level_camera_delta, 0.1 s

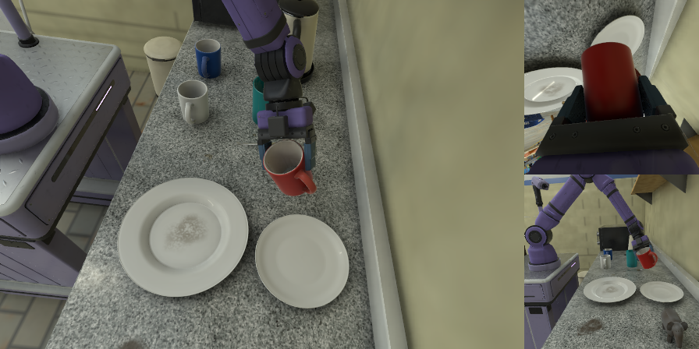R 90 445 347, 16 75 -64, 88 -41 -26, 77. Camera 607, 7 82 58, 100 -9 0

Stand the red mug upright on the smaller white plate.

R507514453496494516490
